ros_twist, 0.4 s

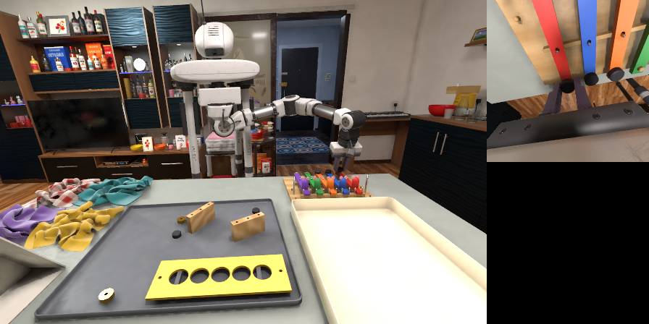R 560 448 63, -28 7 -96, -24 -97 0, 24. Base. Camera 1324 -145 411, -92 21 -33, 23 97 -4

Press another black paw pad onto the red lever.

twist: {linear: {x: -0.012, y: 0.003, z: 0.007}, angular: {x: -0.14, y: -0.58, z: -0.01}}
gripper: {position: 0.000}
cmd_vel: {linear: {x: 0.000, y: 0.000}, angular: {z: 0.000}}
